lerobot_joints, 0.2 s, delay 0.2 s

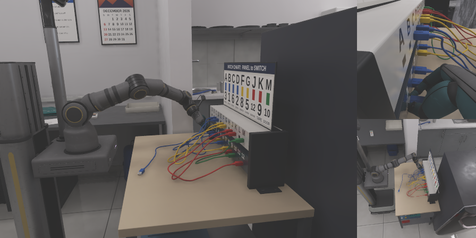R joints 1 65 48 64 87 -85 -3, 644 102 68, 67 -6 -74, -23 -96 -13, 0, tips 8 32 102, 13 51 105, 6 38 53. Torso joints 485. Base. Camera 366 -1004 394, 10 97 -23, 99 -11 -3
{"j1.pos": 0.6, "j2.pos": 64.6, "j3.pos": 48.3, "j4.pos": 64.0, "j5.pos": 87.3, "j6.pos": -85.2, "j7.pos": -3.4, "grip.pos": 0, "thumb_x.pos": 7.6, "thumb_y.pos": 31.9, "thumb_z.pos": 102.3, "index_x.pos": 13.3, "index_y.pos": 51.0, "index_z.pos": 105.1, "middle_x.pos": 5.6, "middle_y.pos": 37.6, "middle_z.pos": 52.7, "t1.pos": 485.1, "forward.pos": 0.0, "left.pos": 0.0, "turn_left.pos": 0.0}

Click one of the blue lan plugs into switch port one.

{"j1.pos": 1.4, "j2.pos": 63.5, "j3.pos": 48.0, "j4.pos": 67.2, "j5.pos": 86.2, "j6.pos": -84.0, "j7.pos": -2.1, "grip.pos": 2, "thumb_x.pos": 7.6, "thumb_y.pos": 30.9, "thumb_z.pos": 102.3, "index_x.pos": 12.9, "index_y.pos": 52.7, "index_z.pos": 105.4, "middle_x.pos": 5.6, "middle_y.pos": 37.6, "middle_z.pos": 52.7, "t1.pos": 485.1, "forward.pos": -0.1, "left.pos": 0.0, "turn_left.pos": 0.0}
